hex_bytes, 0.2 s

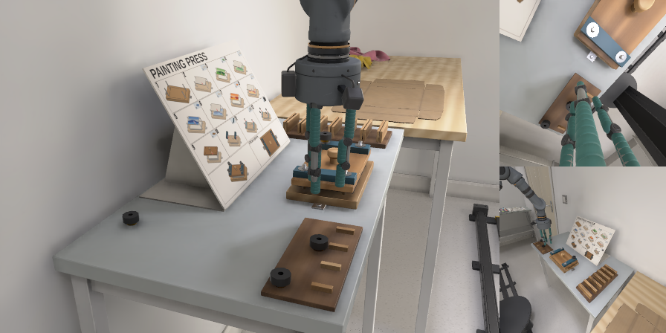R 116 320 733, -1 100 0, 53 0 85, 42. Base. Camera 416, -1 37 93, 100 2 0

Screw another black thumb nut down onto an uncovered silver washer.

7856A08517F180A35AABD800800800
